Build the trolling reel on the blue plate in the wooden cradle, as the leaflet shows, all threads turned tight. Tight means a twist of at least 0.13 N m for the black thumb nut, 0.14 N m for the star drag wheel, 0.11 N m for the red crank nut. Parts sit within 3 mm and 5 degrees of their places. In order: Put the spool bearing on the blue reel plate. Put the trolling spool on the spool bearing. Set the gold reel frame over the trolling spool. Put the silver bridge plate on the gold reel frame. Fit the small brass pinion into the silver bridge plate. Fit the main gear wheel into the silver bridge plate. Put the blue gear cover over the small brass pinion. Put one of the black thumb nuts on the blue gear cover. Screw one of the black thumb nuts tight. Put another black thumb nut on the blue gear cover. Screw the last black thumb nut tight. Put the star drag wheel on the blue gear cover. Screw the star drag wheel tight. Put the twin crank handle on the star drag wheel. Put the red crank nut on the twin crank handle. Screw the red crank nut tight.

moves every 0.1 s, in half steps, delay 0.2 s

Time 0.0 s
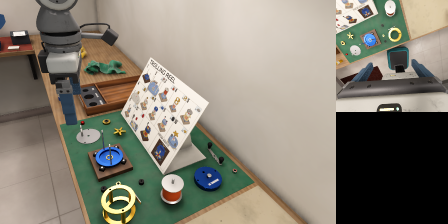C533 R454570357500600500524500403110e377481314

hold
B503500500
B512500500
B524500500
B534500500
B541500501
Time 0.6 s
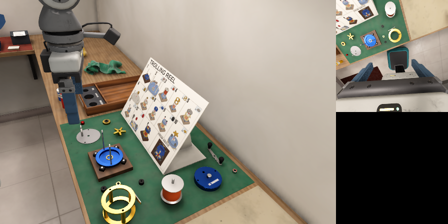C533 R458570358500600500524500403110e382481315

B545500501
B546500501
B542500501
B535500501
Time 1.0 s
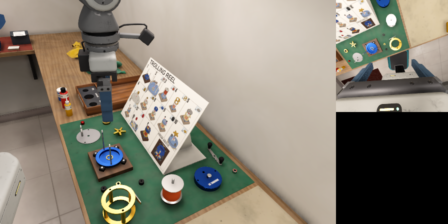C533 R475570362500600500524500403110e398481319

B524500501
B512500501
hold
hold
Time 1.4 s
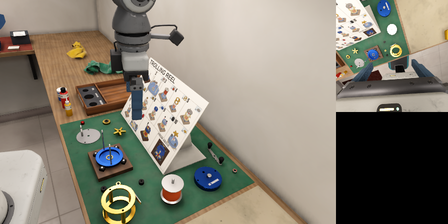C533 R486570365500600500524500403110e409481322

hold
hold
R500502500 B500500500
R498514499e500514500
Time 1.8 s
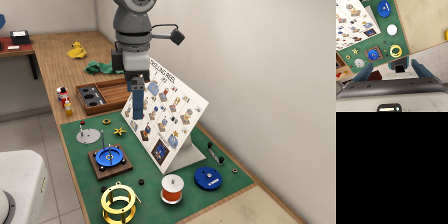C533 R486570365500600500524500403110e409481322

R500532500e500532500
R500548500e502546501
R500554500e504546502
R500552500e502544501
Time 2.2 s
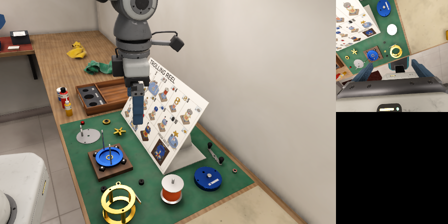C533 R486576365500600500524500403110e409486322

R500546500e500544500
R500542500e498544499
R500534500e496544498
R500520500e496534498
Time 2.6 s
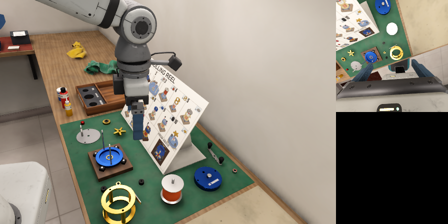C533 R485586365500600500524500403110e409495322

hold
hold
R500500500
hold
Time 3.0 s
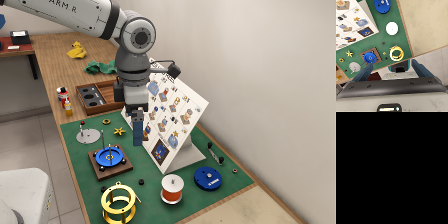C533 R485588365500600500524500403110e409499322

hold
R519504506
R542510514500502500460
R576522523500506500460
R598532526500510500460
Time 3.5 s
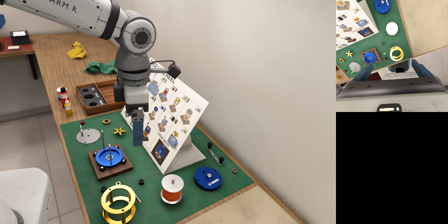C533 R488589365500600500524500403110e412499324

R612542525500512500460
R616548522500514500460
R615554519500518500460
R613558518501522498460
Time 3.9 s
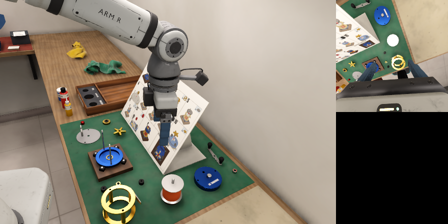C533 R504594370499600500518500402085e427502331

R609562521501526498466
R607562524501528498500
R605566530499530497500
R603568533499530497500
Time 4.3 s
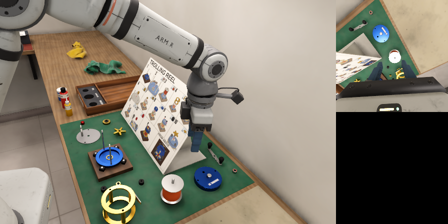C533 R530607374499600500501500400044e454515341

R598570542501528498500
R594570549501526498500
R588574555500522500500
R581576560500518500500
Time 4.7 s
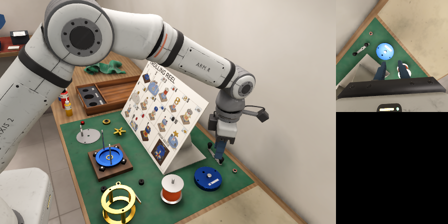C533 R550621381499600500482500402033e472532349

R576580562501516498500
R568582560501512498500
R550580550501508498500
R534572537501506498500
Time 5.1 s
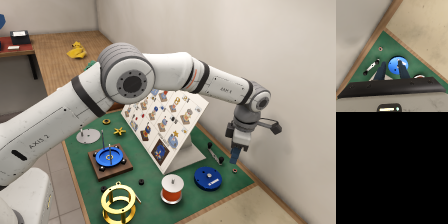C533 R565635391499600500470499404033e484550355

R518552521
R508534511
R501516503
R500506500
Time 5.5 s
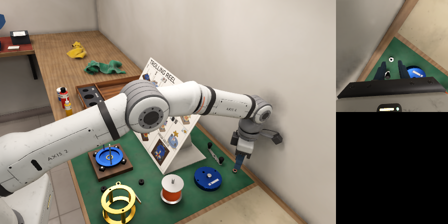C533 R573649398499600500466499406033e491570361

hold
hold
hold
hold
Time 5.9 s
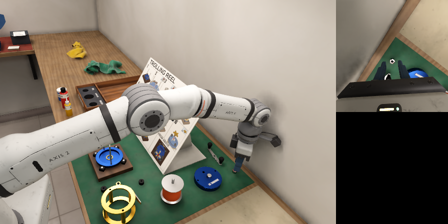C533 R573652399500600500466500406033e491571361

hold
R497514501
R495528502
R495534502
R497524501498500499491
R500514500
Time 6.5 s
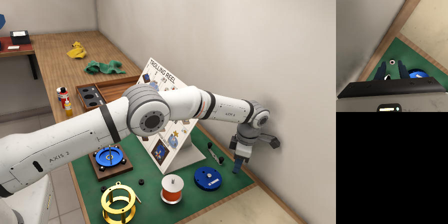C533 R572655399499600500466500406033e491572361

R500508500500500500500
hold
hold
hold
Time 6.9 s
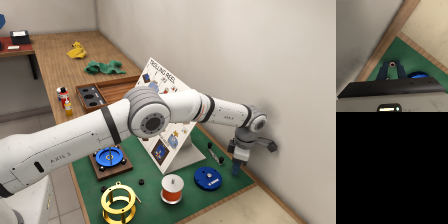C533 R572658399500600499466499406024e492573361

R498498499500500500476
hold
R500500500
hold
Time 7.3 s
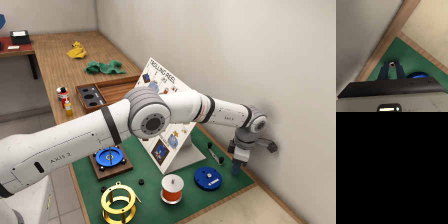C533 R572658399500600500466499406015e492573361

hold
hold
R498478499
R496456495
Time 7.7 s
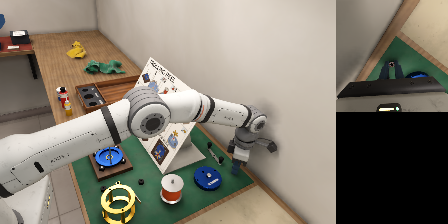C533 R572658399500600500466499406014e492573361

R486434483
R473428467
R449428452
R426434444
